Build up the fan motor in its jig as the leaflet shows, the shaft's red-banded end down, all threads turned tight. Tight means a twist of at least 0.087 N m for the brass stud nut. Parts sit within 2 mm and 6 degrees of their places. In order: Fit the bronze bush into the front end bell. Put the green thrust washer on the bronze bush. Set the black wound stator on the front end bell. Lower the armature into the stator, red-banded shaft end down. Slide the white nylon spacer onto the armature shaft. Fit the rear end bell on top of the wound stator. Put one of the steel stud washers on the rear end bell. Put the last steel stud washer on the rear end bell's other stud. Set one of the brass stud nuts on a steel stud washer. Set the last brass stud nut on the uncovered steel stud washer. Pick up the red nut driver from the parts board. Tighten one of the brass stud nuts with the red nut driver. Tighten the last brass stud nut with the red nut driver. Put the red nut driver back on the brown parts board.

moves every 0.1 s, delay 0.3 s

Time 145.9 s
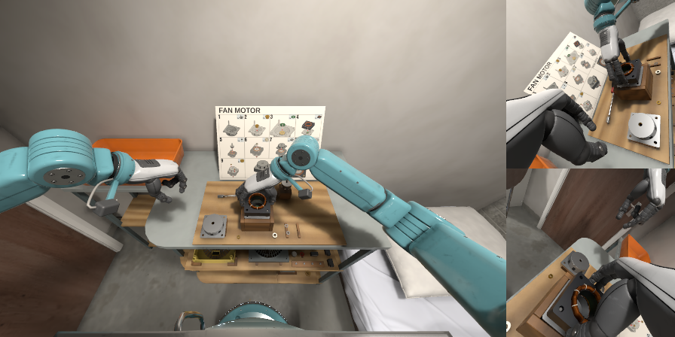C546 R505615324501600500400501506073t516504624i523592625m506592625e585585285 L450593319500600500433500426012t515473625i515434626m506457574e371554265 E500547

R500501500
R500501500
R500501500
R500502500
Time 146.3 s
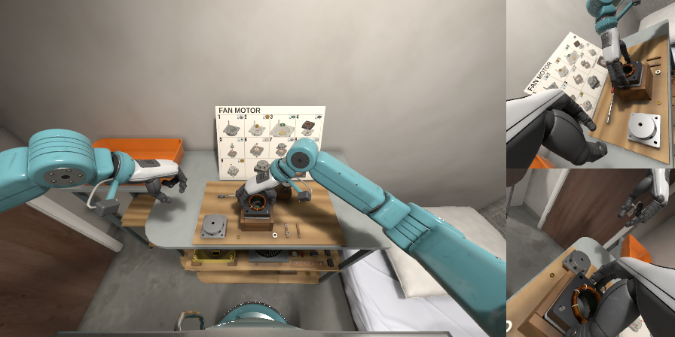C546 R505617324501600500400501506073t515504624i523592625m506592625e585585285 L450593319500600500433500426012t515473625i515434626m506457574e371554265 E500547

R500503500
R500504499
R500498500
hold
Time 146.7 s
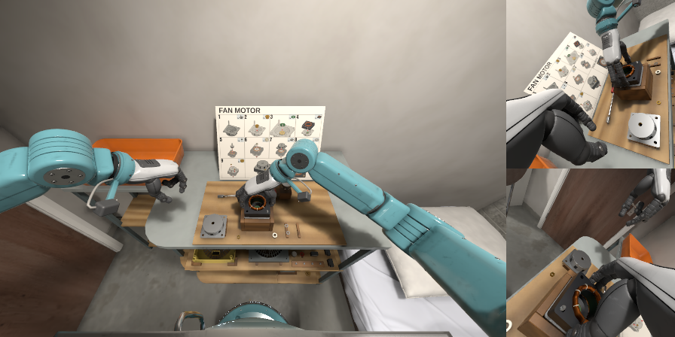C546 R505618324501600500400501506073t515504624i523592625m506592625e585586285 L450593319500600500433500426012t515473625i515434626m506457574e371554265 E500547

hold
hold
hold
hold
